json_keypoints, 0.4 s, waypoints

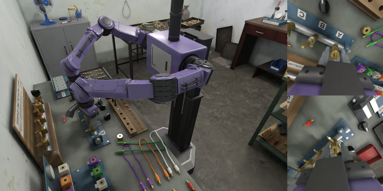R 586 -131 937, 0 0 -100, -54 -84 0, 37. L 582 109 937, 0 0 -100, -31 95 0, 36. Base. Camera 634 740 1548, -37 -70 -61, -88 48 -1
{"right": {"points": [586.1, -130.6, 1057.4, 601.2, -106.8, 937.4, 570.7, -154.6, 937.5]}, "left": {"points": [582.0, 108.8, 1057.4, 573.8, 135.4, 937.3, 591.0, 81.8, 937.4]}, "base": [0.0, 0.0, 0.000]}

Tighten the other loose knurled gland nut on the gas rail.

{"right": {"points": [585.9, -130.3, 1057.4, 573.3, -105.2, 937.3, 598.4, -156.0, 937.4]}, "left": {"points": [581.9, 108.9, 1057.5, 555.4, 116.8, 937.4, 609.2, 100.3, 937.6]}, "base": [0.1, 0.0, 0.000]}
